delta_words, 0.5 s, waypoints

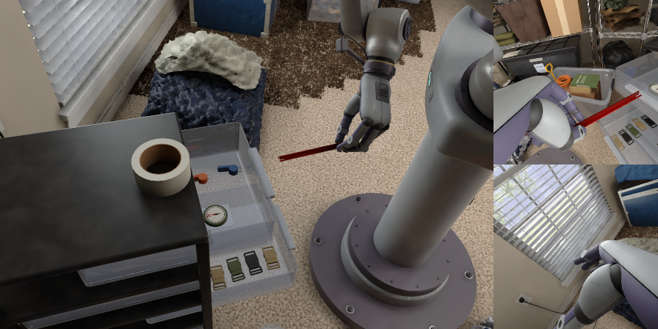R 72 457 1003, -82 40 -42, -37 20 91, 106, tips 16 -12 136, 28 115 137, 5 116 138, -18 116 134. L 232 615 609, -37 92 -11, -18 5 98, 5, tips 18 -39 136, 23 -63 137, 5 -60 137, -11 -28 71. Camera 1244, 3 75 66, 100 -5 0

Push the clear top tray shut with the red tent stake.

R right 0 L left 14 down 79 away 2 tipaway 1 tipright 1 close 5t504467484i499517492m500517490r500500500
